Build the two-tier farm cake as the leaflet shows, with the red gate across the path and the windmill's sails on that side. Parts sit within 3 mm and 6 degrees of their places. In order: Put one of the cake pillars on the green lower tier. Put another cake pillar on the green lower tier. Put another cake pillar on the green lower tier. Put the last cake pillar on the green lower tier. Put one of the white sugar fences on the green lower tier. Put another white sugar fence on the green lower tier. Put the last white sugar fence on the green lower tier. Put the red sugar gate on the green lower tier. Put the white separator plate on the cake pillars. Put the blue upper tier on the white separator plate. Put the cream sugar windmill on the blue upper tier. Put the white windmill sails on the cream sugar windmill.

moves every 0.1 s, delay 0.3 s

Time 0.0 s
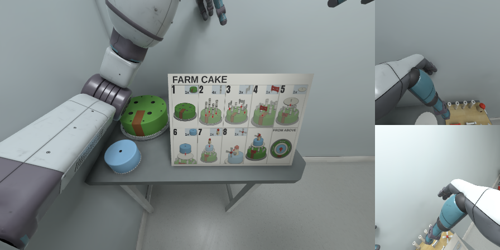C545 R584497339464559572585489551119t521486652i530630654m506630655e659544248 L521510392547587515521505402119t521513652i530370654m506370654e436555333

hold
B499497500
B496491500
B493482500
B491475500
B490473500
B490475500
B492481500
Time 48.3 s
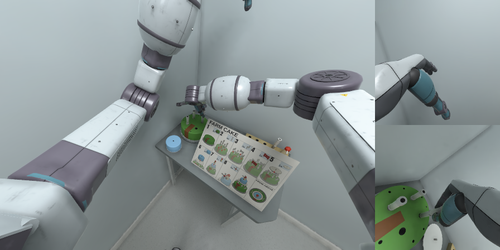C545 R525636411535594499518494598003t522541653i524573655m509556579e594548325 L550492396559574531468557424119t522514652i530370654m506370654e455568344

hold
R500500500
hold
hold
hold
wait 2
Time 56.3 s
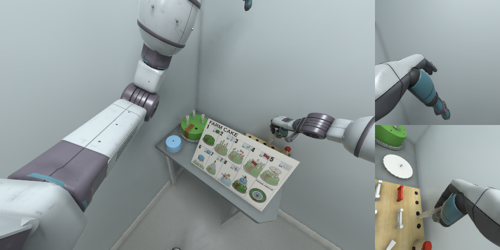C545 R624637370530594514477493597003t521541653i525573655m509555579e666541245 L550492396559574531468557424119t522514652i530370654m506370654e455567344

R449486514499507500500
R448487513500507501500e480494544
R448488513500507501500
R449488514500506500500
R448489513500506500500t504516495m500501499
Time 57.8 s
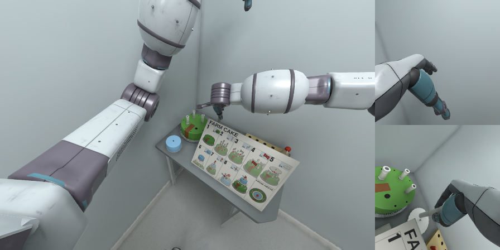C545 R542620390533594503511494599003t522541653i525573655m509556579e620535311 L550492396559574531468557424119t522514652i530370654m506370654e455567344

R453513510500503499500
R464520507500503499500
R476524505500503499500
R488522503
R496517500
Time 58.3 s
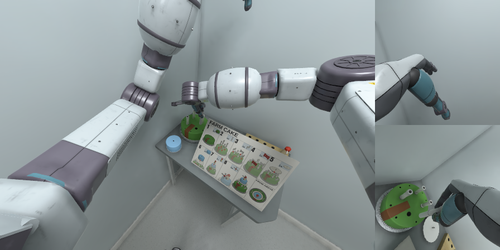C545 R518624395534594500516494598003t522541653i525573655m509556579e600538323 L550492396559574531468557424119t522514652i530370654m506370654e456567344

R500510500
hold
hold
hold
hold
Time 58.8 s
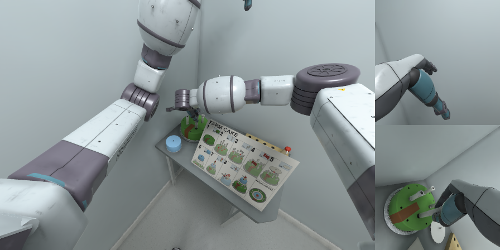C545 R513633396535594499519494598003t522541653i525573655m509556579e590545327 L550492396559574531468557424119t522514652i530370654m506370654e455567344

Rt504517495i501485495
R500501500
R500503499
R500504499
R500504500
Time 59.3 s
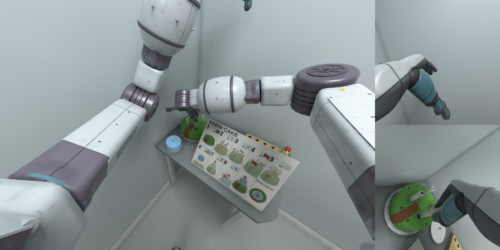C545 R513633396535594499518494598003t523541653i524573655m509556579e590545327 L550492396559574531468557424119t522514652i530370654m506370654e455568344

R500503500
R500504500
R500504500
R501505500
R501505500
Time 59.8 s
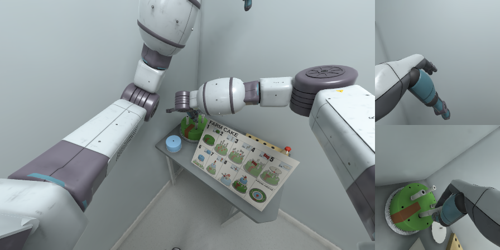C545 R513635396535594499518494598003t523541653i524574655m509556579e590546327 L550492396559574531468557424119t522514652i530370654m506370654e455568344

R500505500
R500504500
hold
R500501501
hold
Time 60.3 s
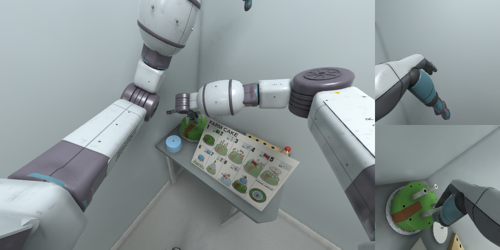C545 R513638396535594499518494598003t523541653i524574655m509556579e590547327 L550492396559574531468557424119t522514652i530370654m506370654e455568344

Rt502516495
hold
hold
R500505500
R501511500
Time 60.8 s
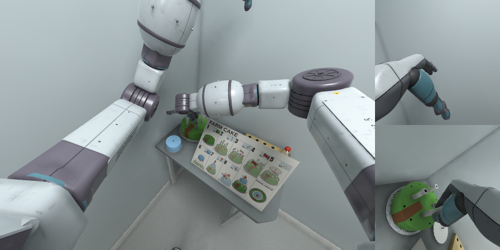C545 R513638396535594499518494598003t523541653i524574655m509556579e590547327 L550492396559574531468557424119t522514652i530370654m506370654e455568344

R501516499
R500517500t501512496i502488496
R500515500t501504499i501496499
R500510500500500501500t500499500i500501500
R500504500
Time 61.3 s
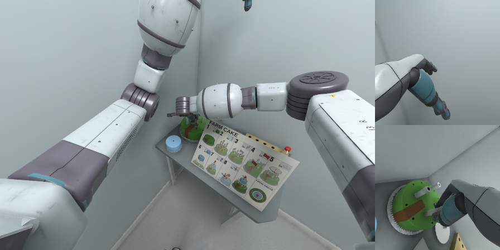C545 R514643396535594499519494598003t523541653i524574655m509556579e589550327 L550492396559574531468557424119t522514652i530370654m506370654e455568344

Rt500499500
Ri500501500
R500501500t500497500i499503500
Rt500493500i499508500m500498503
Rt499493500m500500505
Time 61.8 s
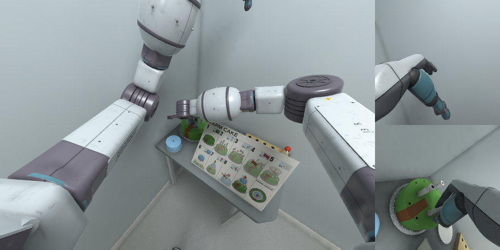C545 R513646396534594499519494598006t523539653i524575655m509556579e589552327 L550492396559574531468557424119t522514652i530370654m506370654e455568344

Rt499497500m500499510
hold
Rm499501505
R500495500m499500503
R501485500m500500503
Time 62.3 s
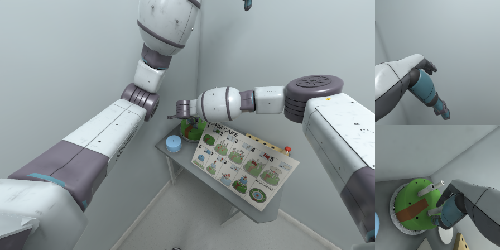C545 R513647396534594499519494598016t522533653i523584655m509554587e589552327 L550492396559574531468557424119t522514652i530370654m506370654e455568344

R501473500
R502462498m500500502
R504455496500502500500
R508450494500507501500
R512448492500512502500t500497500i500503499
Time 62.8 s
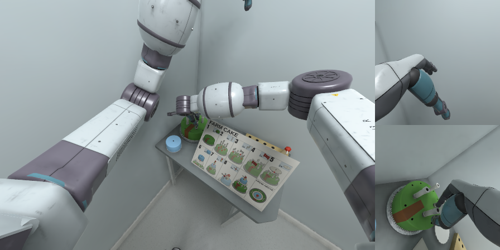C545 R514636395534594500518494598016t522533653i523584655m509554592e591546326 L550492396559574531468557424119t522514652i530370654m506370654e455567344

R517449489500515502500t500493500i499506499
R521454487500517502500t500490500i499509500
R525461484500518502500t500489500i499510500
R528469482500519502500t500489500i499511500e514476491
R530475481500520501500t500489500i499511500e511465490
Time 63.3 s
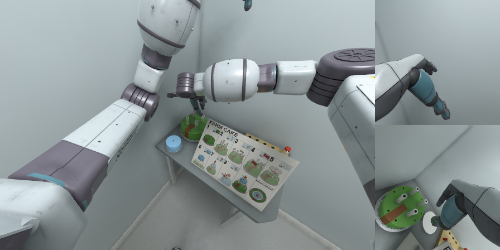C545 R521610390530595494539494592025t522527653i522590654m508554593e598533323 L550492396559574531468557424119t522514652i530370654m506370654e455568344

R531482481500520501500e509460488
R532488481500519501500i500503500e509461487
R533494481500519501500e509464486
R535499480499520502500e509468486
R536502480499520502500e512475485
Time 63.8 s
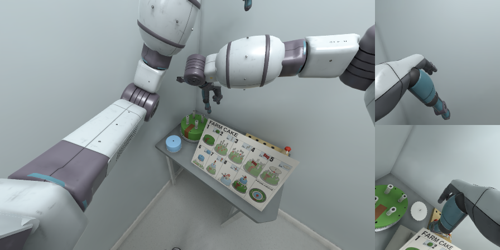C545 R535599381523596487565494576045t521513653i521603655m508554593e604520319 L550492396559574531468557424119t522514652i530370654m506370654e455568344

R536506480499520502500e517491487
R537510481499519501500
R538514481498519501500
R539516481498519502500
R538519481498519502500
